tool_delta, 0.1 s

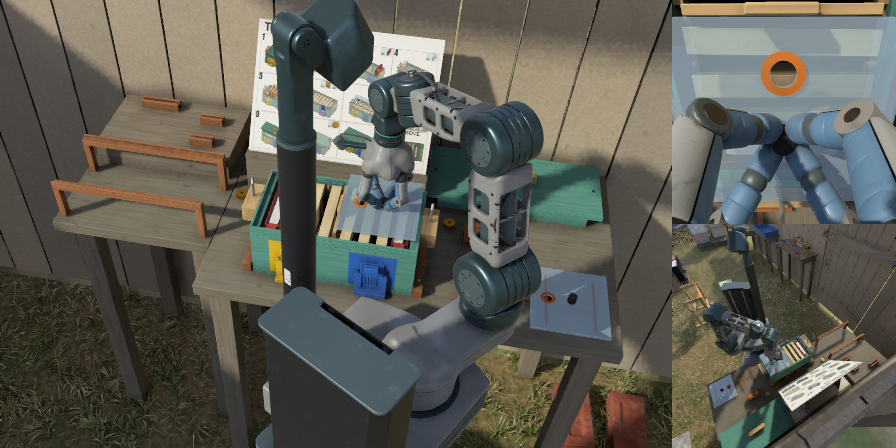R 121 1045 1124, 0 100 0, 83 0 56, 10, tips 0 -15 155, 15 0 155, 0 14 155, -15 0 155. Base. Camera 1223, 1 70 71, 100 -2 0

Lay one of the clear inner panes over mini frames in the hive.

R499500502500500500490t500523486i467500476m500466475r533500476 B500500500
